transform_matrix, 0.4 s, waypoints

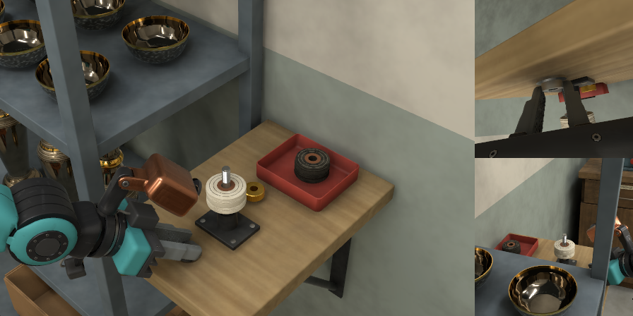R 561 -178 20, 77 -27 -57, 33 94 0, 25. Camera 161 -681 708, 54 54 -64, 70 -71 -1
matrix: -0.537 0.333 0.775 0.561 0.190 0.943 -0.274 -0.178 -0.822 0.000 -0.570 0.020; gripper: 0.025

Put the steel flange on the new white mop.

matrix: -0.538 0.333 0.774 0.562 0.190 0.943 -0.273 -0.178 -0.821 0.000 -0.571 0.070; gripper: 0.015
